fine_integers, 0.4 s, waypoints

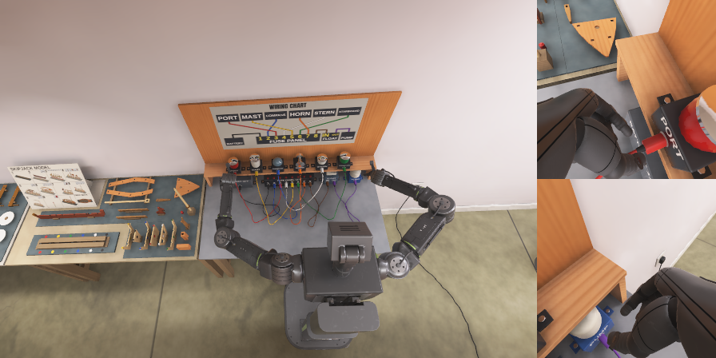R 613 -270 181, 43 47 -77, 34 -88 -34, 12, tips 12 22 105, 13 57 105, 6 37 62, -8 33 55, -18 33 50. L 635 476 167, 57 -41 -71, 0 -87 50, 13, tips 13 -22 104, 13 -57 105, 6 -36 62, -8 -33 56, -18 -33 50. Base. Camera -172 198 1538, 50 5 -87, -2 -100 -6
61287,-27044,18103,-25827,-3373,-7172,1196,1238,2209,10464,1275,5679,10530,562,3651,6211,-804,3346,5520,-1793,3290,5020,63512,47621,16742,25130,2068,7863,1251,1292,-2162,10438,1284,-5714,10516,552,-3632,6227,-822,-3338,5554,-1776,-3282,5020,0,0,0

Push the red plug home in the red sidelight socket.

61281,-27046,18104,-25818,-3374,-7179,1184,1224,2222,10463,1269,5634,10528,559,3658,6229,-805,3345,5529,-1782,3296,5044,64105,46876,15655,25131,2062,7882,1292,1320,-2152,10502,1278,-5699,10512,549,-3639,6244,-825,-3331,5554,-1758,-3284,5024,1,-9,0
